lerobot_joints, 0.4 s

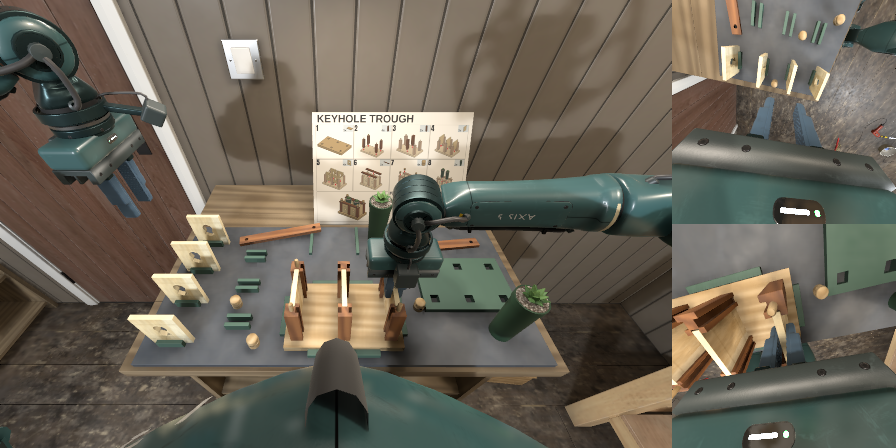R joints 84 36 -98 115 -99 82 -99, 378 -105 116, 0 0 -100, 0 -100 0, 8. L joints 108 63 -96 105 -80 98 132, 435 314 280, -1 0 -100, -100 0 1, 28. Torso joints 445. Base. Head 0 45. Camera 111 0 556, 71 0 -71, 0 -100 0
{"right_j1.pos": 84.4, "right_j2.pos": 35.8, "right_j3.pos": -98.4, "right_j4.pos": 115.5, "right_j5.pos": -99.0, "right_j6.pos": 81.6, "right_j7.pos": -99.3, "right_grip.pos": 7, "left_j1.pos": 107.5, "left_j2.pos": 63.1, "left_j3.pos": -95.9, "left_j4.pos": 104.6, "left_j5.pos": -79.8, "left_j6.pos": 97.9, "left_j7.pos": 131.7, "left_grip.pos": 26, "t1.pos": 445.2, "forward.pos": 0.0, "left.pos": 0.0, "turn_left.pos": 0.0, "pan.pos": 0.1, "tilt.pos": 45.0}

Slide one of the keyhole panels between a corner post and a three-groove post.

{"right_j1.pos": 84.2, "right_j2.pos": 35.7, "right_j3.pos": -98.6, "right_j4.pos": 115.3, "right_j5.pos": -99.2, "right_j6.pos": 81.4, "right_j7.pos": -99.4, "right_grip.pos": 26, "left_j1.pos": 107.5, "left_j2.pos": 63.1, "left_j3.pos": -95.9, "left_j4.pos": 104.6, "left_j5.pos": -79.8, "left_j6.pos": 97.9, "left_j7.pos": 131.7, "left_grip.pos": 26, "t1.pos": 445.2, "forward.pos": -0.2, "left.pos": 0.1, "turn_left.pos": 0.0, "pan.pos": 0.1, "tilt.pos": 45.0}
